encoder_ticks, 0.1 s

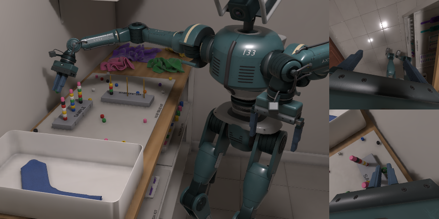R joints 75 91 -83 63 -60 54 -47, 443 -682 146, 61 8 -79, 15 -99 1, 16. L joints -29 131 34 103 124 -81 32, 428 311 278, 0 0 -100, 0 -100 0, 110. Torso joints 431. Base. Camera 1280 626 805, -69 -57 -46, -64 77 1
2901,3083,1105,2762,1368,2665,1513,16,1720,3539,2430,3220,3460,1132,2414,110,431,0,0,2048

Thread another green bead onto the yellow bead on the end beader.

2899,3168,1117,2816,1405,2712,1449,7,1720,3539,2430,3221,3459,1132,2414,110,431,0,0,2048
